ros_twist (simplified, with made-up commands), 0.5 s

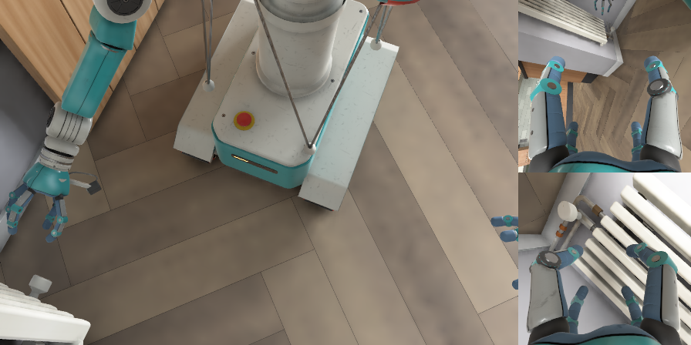R 570 -328 319, 92 -3 -38, 37 -12 92, 80, tips 0 -46 123, 47 0 123, 0 47 123, -46 0 123. L 356 468 530, 51 -76 -40, -85 -36 -39, 126, tips 0 73 123, 73 0 123, 0 -73 123, -73 0 123. Camera 615 174 1295, -30 -13 -94, -38 93 -1

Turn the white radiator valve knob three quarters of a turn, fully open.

right_twist: {linear: {x: -0.004, y: 0.002, z: -0.108}, angular: {x: -0.01, y: 0.02, z: 0.00}}
right_gripper: {position: 0.080}
right_thumb: {thumb_x: 0.000, thumb_y: 0.000, thumb_z: 0.000}
right_index: {index_x: 0.000, index_y: 0.000, index_z: 0.000}
right_middle: {middle_x: 0.000, middle_y: 0.000, middle_z: 0.000}
right_ring: {ring_x: 0.000, ring_y: 0.000, ring_z: 0.000}
left_twist: {linear: {x: -0.001, y: 0.001, z: -0.105}, angular: {x: 0.00, y: 0.00, z: 0.00}}
left_gripper: {position: 0.126}
left_thumb: {thumb_x: 0.000, thumb_y: 0.000, thumb_z: 0.000}
left_index: {index_x: 0.000, index_y: 0.000, index_z: 0.000}
left_middle: {middle_x: 0.000, middle_y: 0.000, middle_z: 0.000}
left_ring: {ring_x: 0.000, ring_y: 0.000, ring_z: 0.000}
